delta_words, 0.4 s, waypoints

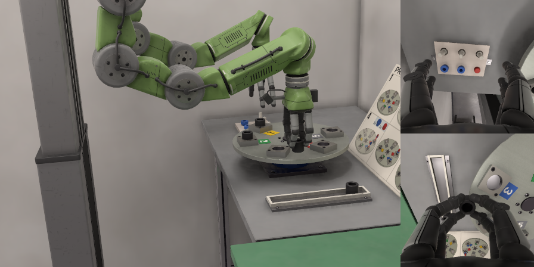R 228 508 1427, 1 100 0, -13 0 99, 6, tips 19 -10 147, 18 12 147, -18 11 146, -18 -11 146. L 183 516 1908, 0 100 0, 17 0 -98, 126, tips 18 74 147, 18 -74 147, -18 -74 147, -18 74 147. Base. Camera 645, -2 31 95, 100 6 0

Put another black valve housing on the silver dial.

R left 40 up 2 away 48 cw 1 close 6t500505498i500492497m500493497r500507498 L right 0 B499499500
